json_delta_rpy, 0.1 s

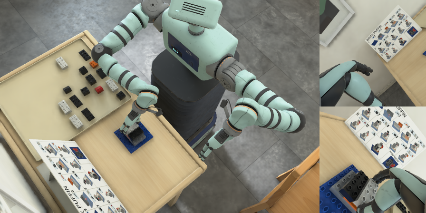R 476 62 909, 0 -2 -100, 100 -7 1, 58, tips 14 4 105, 17 75 105, 4 76 105. L 399 395 1183, 0 0 -100, -100 0 0, 81, tips 13 10 103, 18 -89 104, 3 -90 105. Base. Camera 876 514 2324, -36 -28 -89, -72 69 7

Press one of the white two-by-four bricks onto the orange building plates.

{"right": {"position": {"x": -0.4, "y": 0.3, "z": -0.8}, "rotation": {"roll": 0.2, "pitch": 0.1, "yaw": 0.2}, "grip": 0.54}}
